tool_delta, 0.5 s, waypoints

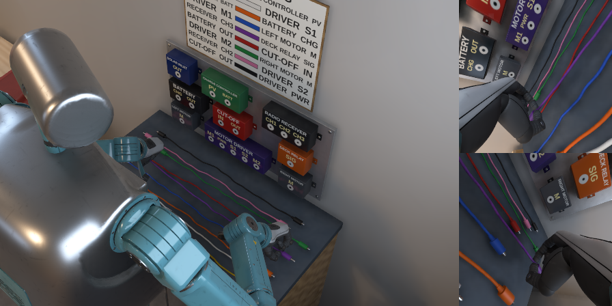R 149 1277 783, 31 93 -21, 63 -3 78, 0, tips 18 36 106, 19 54 108, 6 44 67. L -244 1273 1115, -26 93 27, -66 4 -75, 0, tips 18 -36 107, 19 -53 108, 7 -44 68. Base. Camera 1308, 0 74 67, 100 0 0

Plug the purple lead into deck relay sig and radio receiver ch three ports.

R461553392472513449500t501502499i500498499m500500500 L605470409527513548501t501497499i500503498m500500500 B500500500
